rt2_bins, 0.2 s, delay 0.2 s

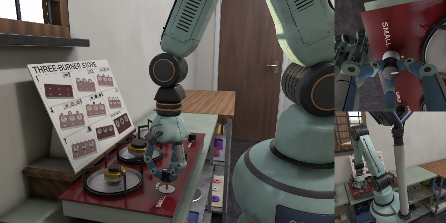R 59 -325 115, 1 -1 -100, -64 -77 0, 21, tips 0 -19 145, 17 10 145, -15 8 146. Base. Camera 636 -180 408, -94 -24 -23, -25 97 0

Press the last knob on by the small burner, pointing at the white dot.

0 128 128 127 129 128 128 244 128 129 126 127 126 126 130 128 126 128 128 128
